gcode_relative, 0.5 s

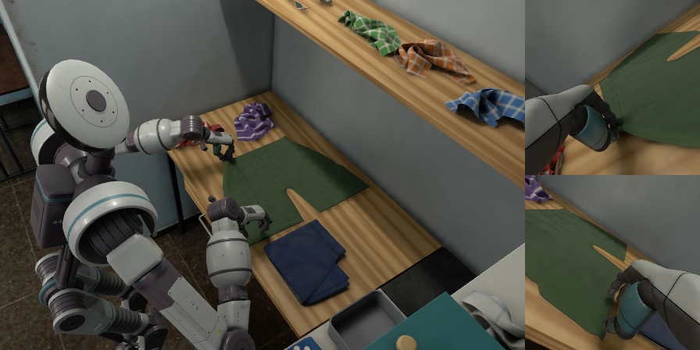R 539 -149 883, 7 -1 -100, 100 -2 7, 47, tips 20 24 153, 32 93 156, 5 89 155. L 651 275 873, 8 1 -100, -100 2 -8, 0, tips 23 -50 152, 30 -69 154, 7 -66 152. Base. Camera -4 -1006 2212, 39 58 -71, 84 -54 2

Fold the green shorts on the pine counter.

T1 G91 G1 X1.5 Y2.1 Z-11.8 A-0.1 B0.2 C0.0 S54.6
T1 M100 (thumb) 1.0 -0.2 0.1
T1 M100 (index) -1.0 -0.1 -0.3
T1 M100 (middle) -0.4 2.2 0.5
